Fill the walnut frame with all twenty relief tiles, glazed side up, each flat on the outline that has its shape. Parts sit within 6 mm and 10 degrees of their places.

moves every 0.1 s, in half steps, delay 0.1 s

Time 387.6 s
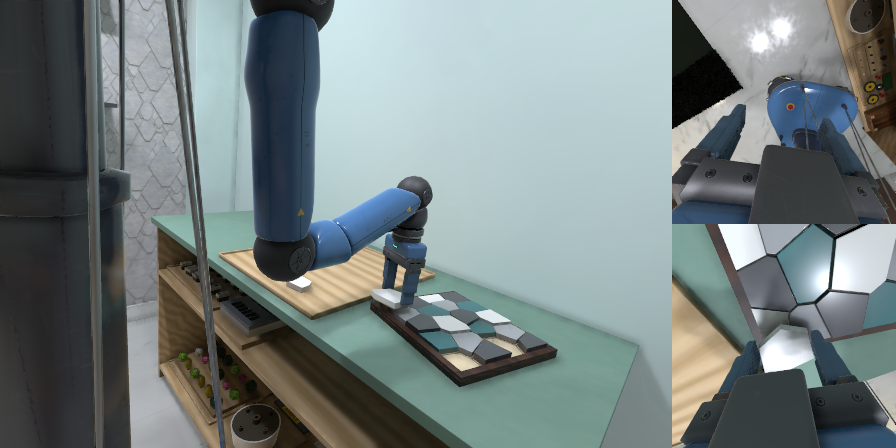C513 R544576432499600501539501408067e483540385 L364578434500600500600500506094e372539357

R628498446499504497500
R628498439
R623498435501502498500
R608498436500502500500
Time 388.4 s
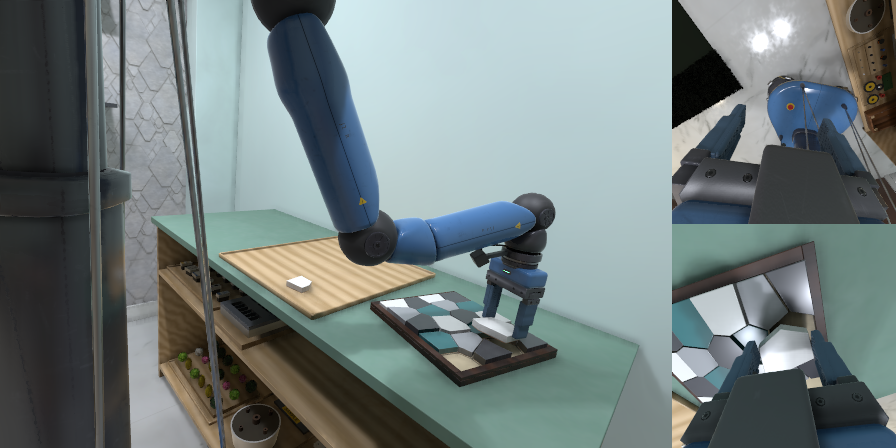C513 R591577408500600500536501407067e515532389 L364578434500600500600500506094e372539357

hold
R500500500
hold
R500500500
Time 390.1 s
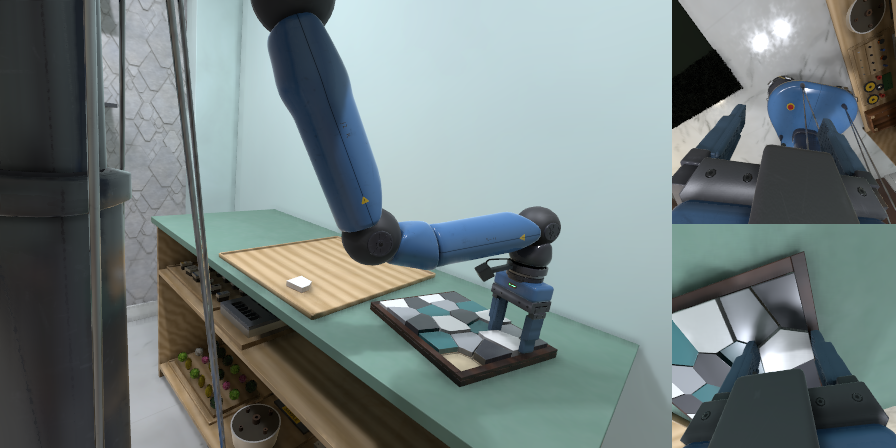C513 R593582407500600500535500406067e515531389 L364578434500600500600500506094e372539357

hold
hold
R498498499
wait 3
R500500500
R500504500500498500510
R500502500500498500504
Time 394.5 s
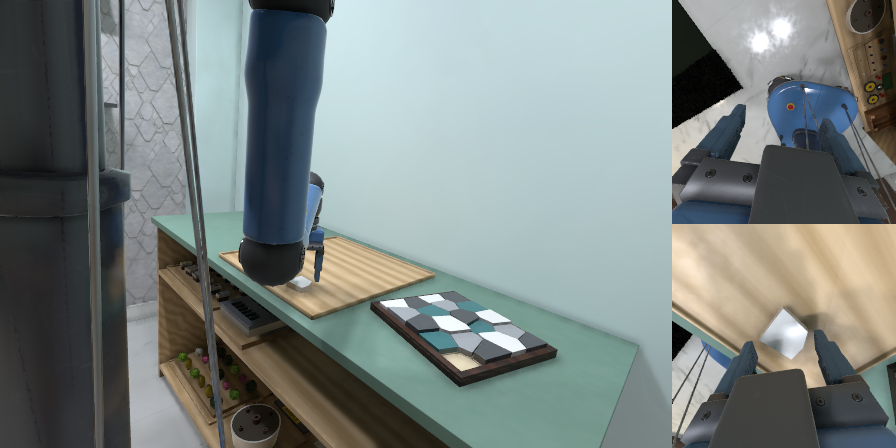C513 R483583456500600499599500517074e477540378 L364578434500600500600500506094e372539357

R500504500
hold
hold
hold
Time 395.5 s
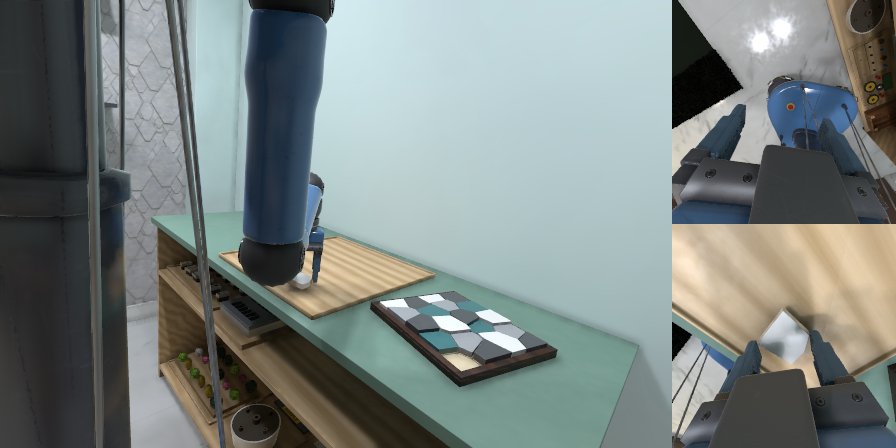C513 R483581455500600500599500517064e477540378 L364578434500600500600500506094e372539357

R557480476500480500500
R582492466500472500500
R596498456500468500500
R603500450499464497500
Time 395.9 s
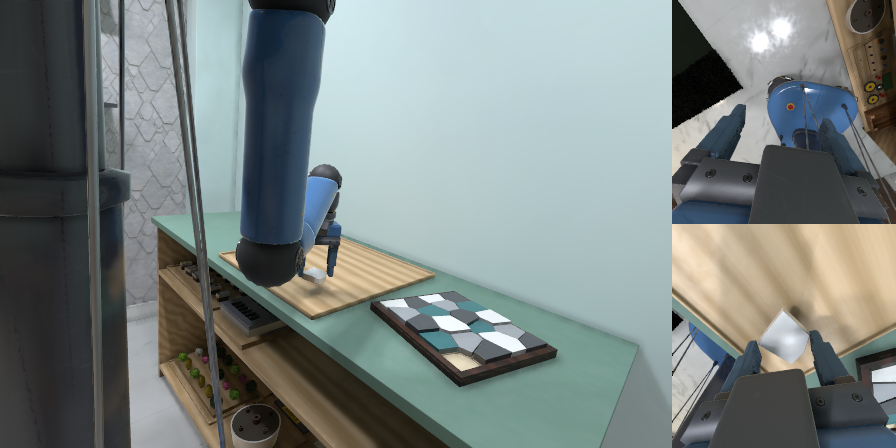C513 R495576451499600500595501531064e477540376 L364578434500600500600500506094e372539357

R604500441499464497500
R604500435499464497500
R601500430501462498500
R598500427501462498500
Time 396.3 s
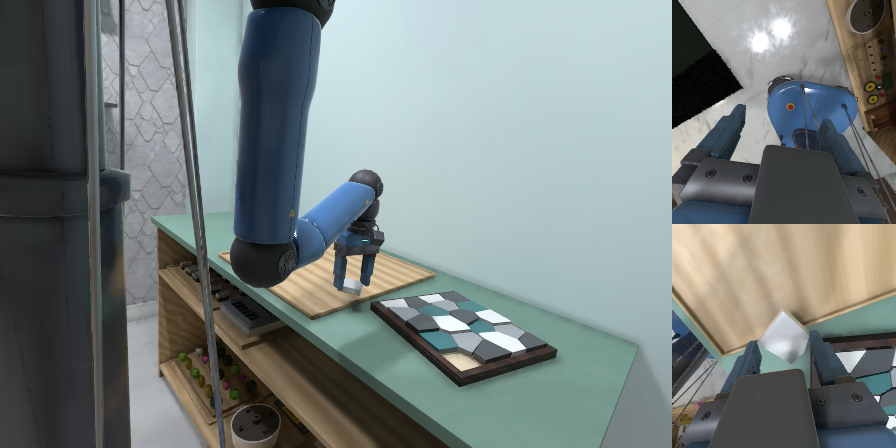C513 R518576439499600500583501555064e474540376 L364578434500600500600500506094e372539357

R598500422499464497500
R593500417499464497500
R588500413499464497500
R585500409499464497500
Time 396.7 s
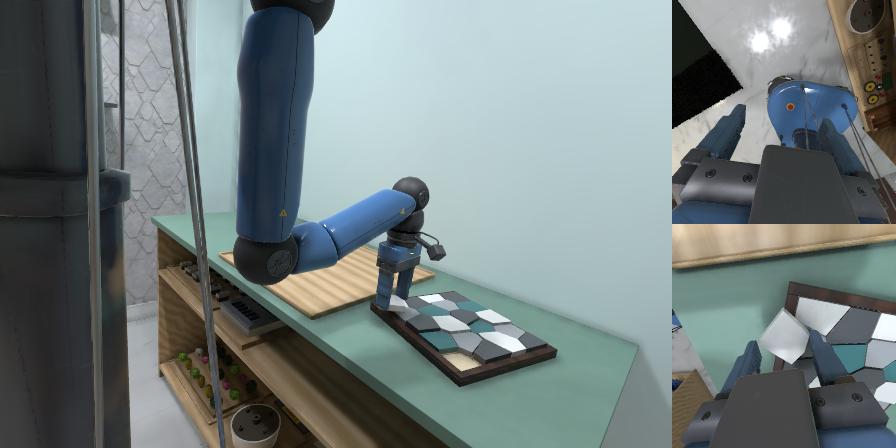C513 R539576422499600501565500576064e475540379 L364578434500600500600500506094e372539357

R581500404498464499500
R575498403498464499500
R564500410498468499500
R550502424499472497500
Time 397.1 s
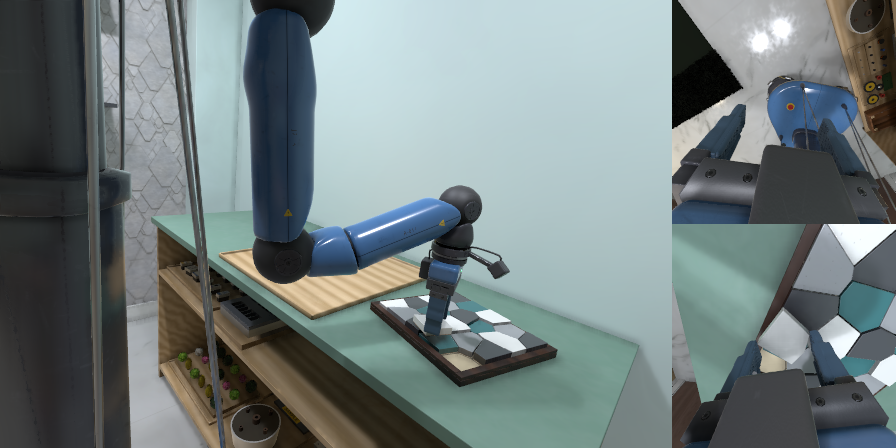C513 R556576401499600501542500591064e482540382 L364578434500600500600500506094e372539357

R534504446499480497500
R520506467498488499500
R510506484
hold
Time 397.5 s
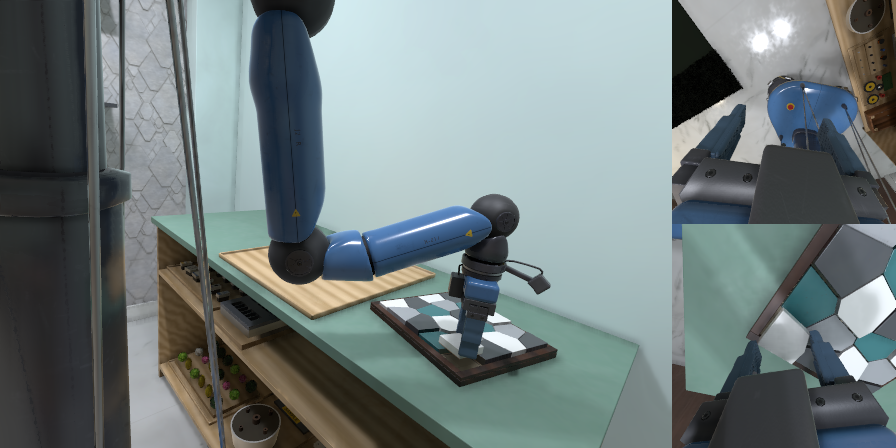C513 R564577389500600500527500596064e488540381 L364578434500600500600500506094e372539357

hold
hold
R500502500
R500506500
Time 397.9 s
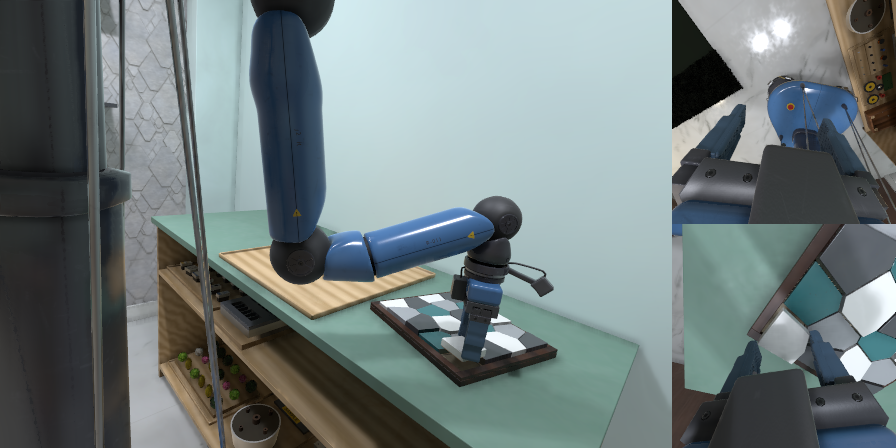C513 R565578388500600500527500596064e488540381 L364578434500600500600500506094e372539357

R500512500
R499514502
hold
R500502500
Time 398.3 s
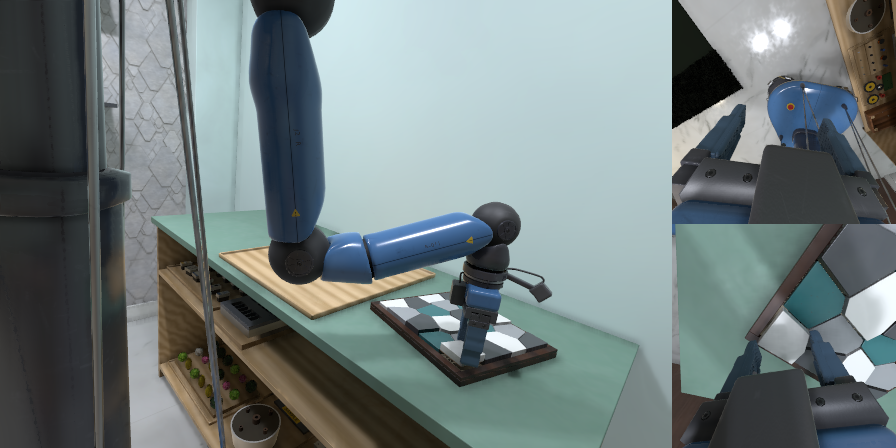C513 R565580389500600500527500596064e487540381 L364578434500600500600500506094e372539357

hold
hold
R498504499
R500510500500498500500
hold
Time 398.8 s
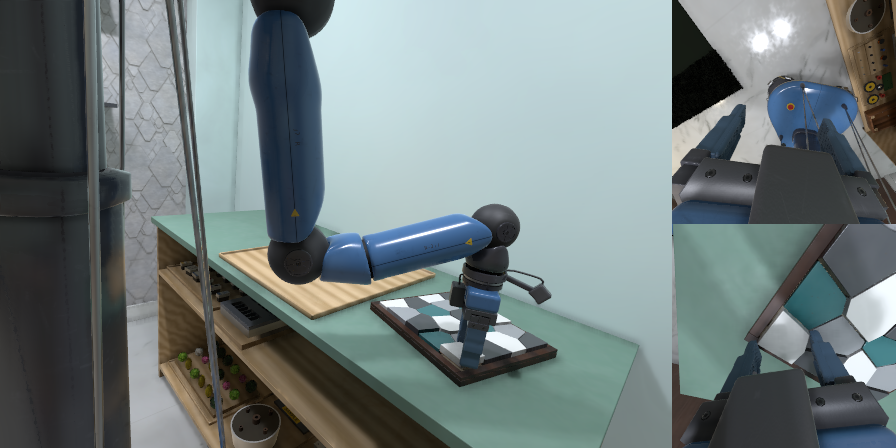C513 R565581388500600500527500596064e487540381 L364578434500600500600500506094e372539357

hold
hold
R499502497
R499504497500500500510
R500504500500500500504
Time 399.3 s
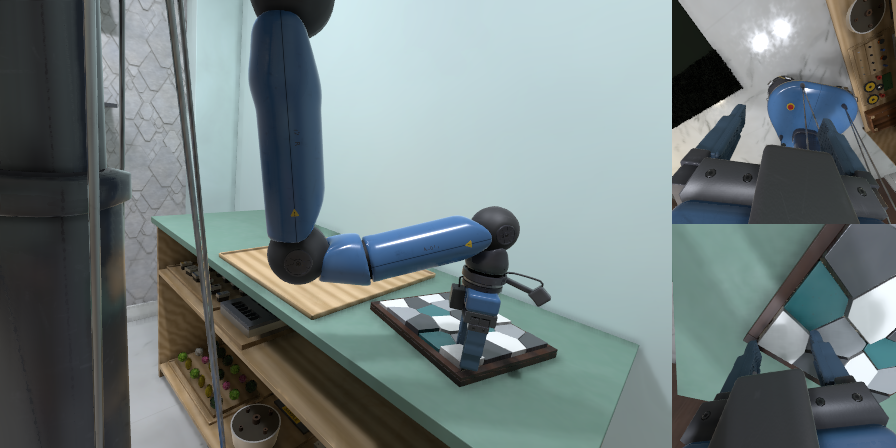C513 R565582388500600500526500597064e487540381 L364578434500600500600500506094e372539357

hold
hold
hold
hold
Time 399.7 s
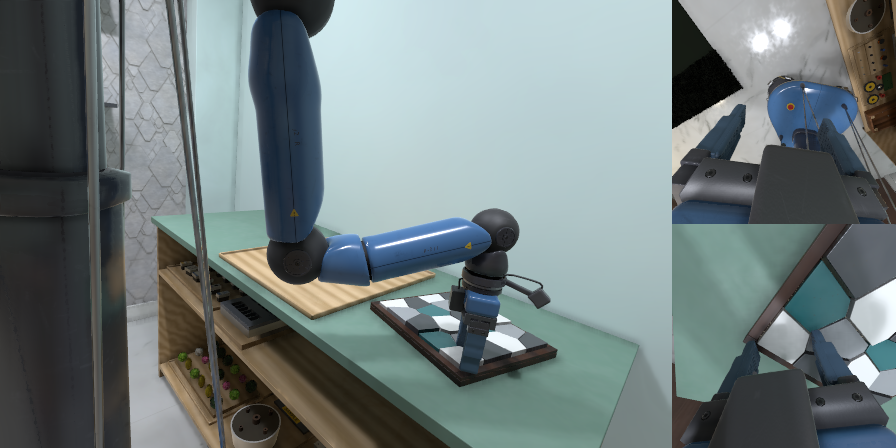C513 R565583388500600500526500597068e487540381 L364578434500600500600500506094e372539357

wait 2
R500490500
R499482502
R502478513500496500500
R506480532500490500526
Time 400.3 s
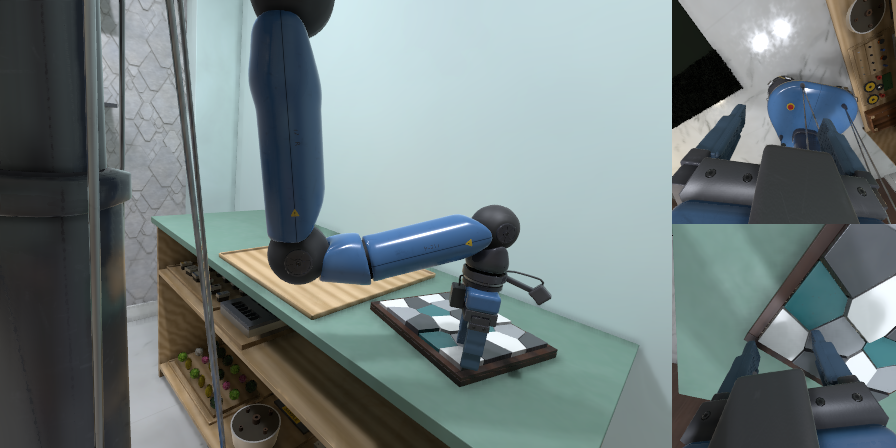C513 R565581389500600500526500597068e487540381 L364578434500600500600500506094e372539357

R509488563500482500500
R512494591500472500500
R506492608500466500500
R498484618502466501500
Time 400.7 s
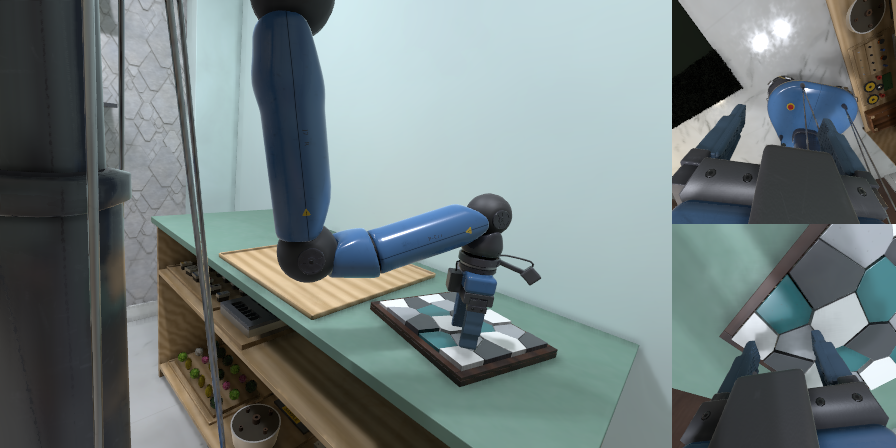C513 R567578401500600500512500599072e491539384 L364578434500600500600500506094e372539357

R489482621502466501500
R482480623500464500500
R470482625500464500500
R462482624502464501500
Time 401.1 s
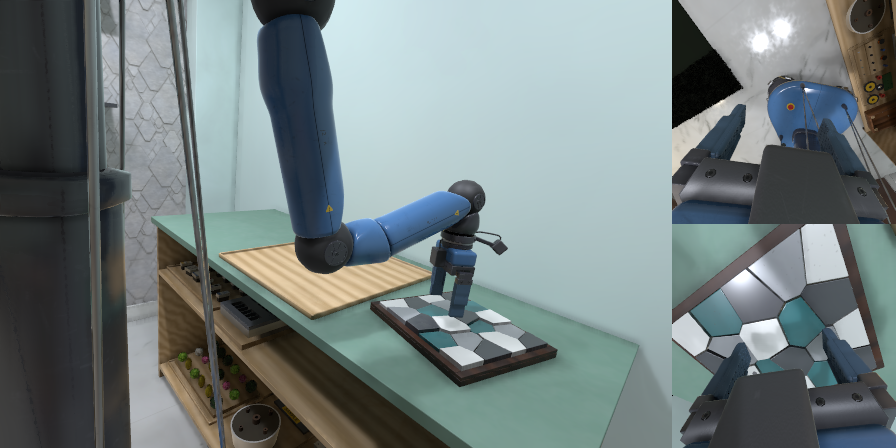C513 R564574428500600499485501599094e497537391 L364578434500600500600500506094e372539357

R450482622502464501500
R440480621502464501500
R430480619502464501500
R426482614502466501500
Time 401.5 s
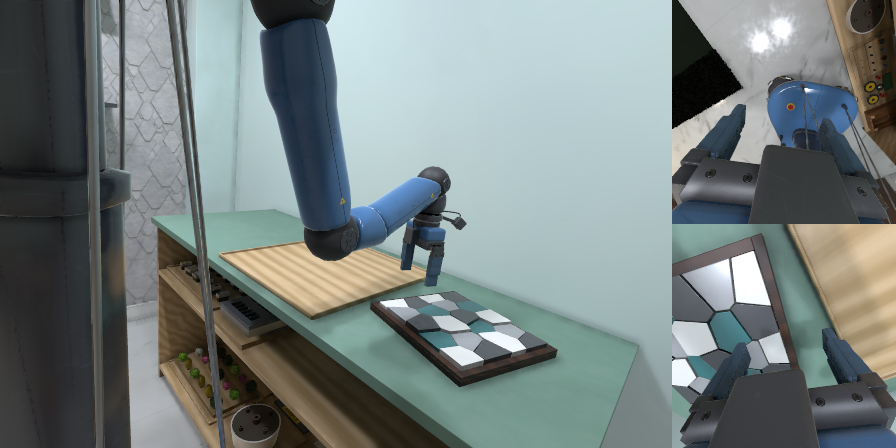C513 R554570455500600499459501591094e499535402 L364578434500600500600500506094e372539357

R425484598502470501500
R431486580502474501500
R451490555502482501500
R470494532502488501500
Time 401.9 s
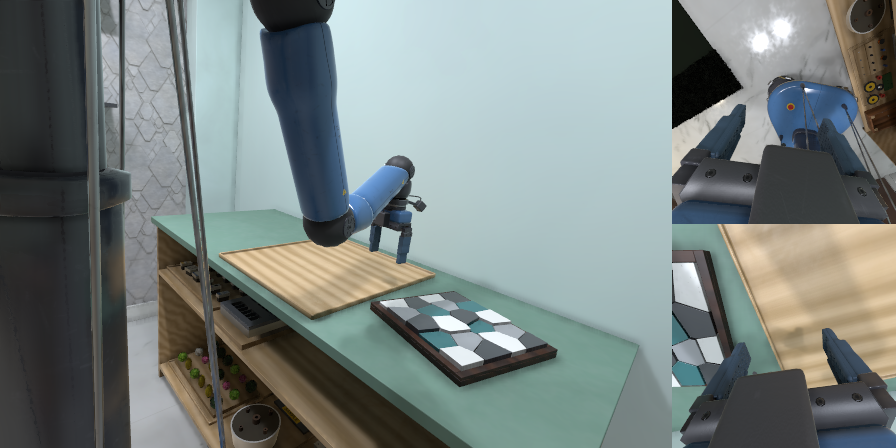C513 R537567477500600500439501579094e497532412 L364578434500600500600500506094e372539357

R485496512
R495498502
hold
hold
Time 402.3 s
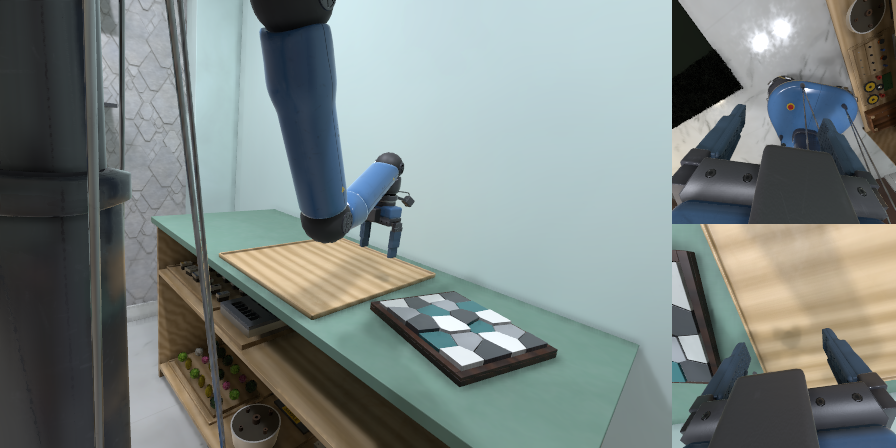C513 R533566481500600500435500576094e496532414 L364578434500600500600500506094e372539357

hold
hold
hold
hold
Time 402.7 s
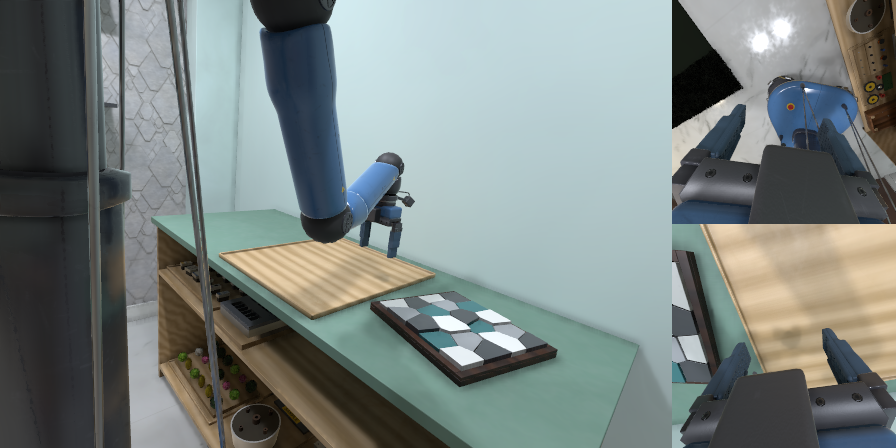C513 R533566481500600500435500576094e496532414 L364578434500600500600500506094e372539357

hold
hold
